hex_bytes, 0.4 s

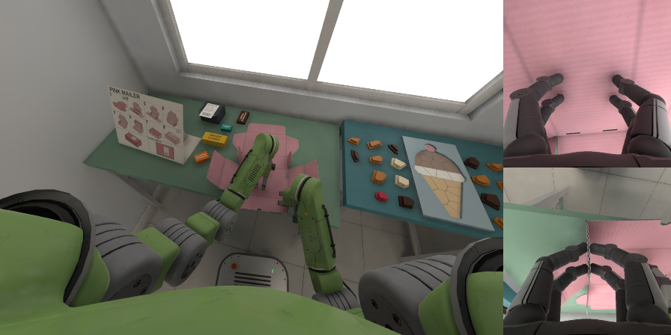R 162 697 274, 3 97 25, -99 0 11, 0, tips 19 -5 143, 18 11 138, -18 9 142, -18 -5 140. L 53 742 407, 0 100 0, 27 0 96, 72, tips 19 45 147, 18 -43 146, -18 -46 147, -18 46 147. Base. Head 6 58. Camera 1560, 0 85 53, 100 0 0

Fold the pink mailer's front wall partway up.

76E7FF7EC7F0A407FEFEF8008008008008008008008008008008008008008008008008008008C280080080080080080080080F7FF8007F27F6800800800800800
